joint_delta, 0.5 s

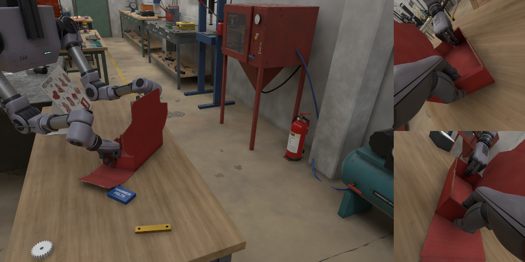R joints 22 -5 84 36 -93 -70, 533 -118 808, 4 9 -100, 22 97 9, 0, tips 14 39 123, 21 50 125, 5 52 124, -12 43 56, -28 40 50. L joints 25 -5 84 31 -97 -72, 545 132 825, 5 1 -100, -17 98 0, 7, tips 14 -34 124, 21 -54 124, 5 -58 124, -12 -43 54, -28 -40 51. Torso joints 456. Base. Camera 1231 -862 1447, -35 82 -45, 92 39 1

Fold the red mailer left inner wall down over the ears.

R491499502499501498501t504527488i499485493m500488494r500500500l500499501 L496511475518504510493t503475490i499508497m500507497r500501505l500501502 T498 B500500500
